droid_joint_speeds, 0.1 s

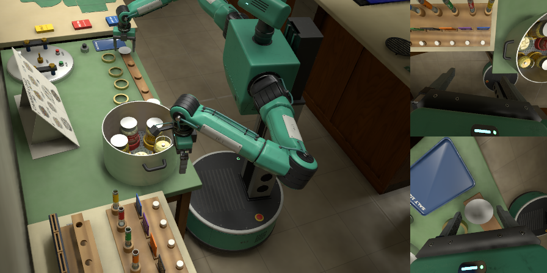R joints 92 74 -115 82 -86 68 -74, 540 -612 36, 0 0 -100, -99 17 1, 84. L joints 142 76 -123 113 107 -102 35, 455 443 345, 0 0 -100, -1 -100 0, 110. Torso joints 587. Base. Camera 698 1337 1392, -24 -66 -71, -97 22 12

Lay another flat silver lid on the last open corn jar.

[0.00, 0.02, 0.00, 0.04, -0.06, -0.04, 0.04, 0.43, 0.00, 0.00, 0.00, 0.00, 0.00, 0.00, 0.00, 0.00, 0.000, 0.000, 0.000, 0.00]
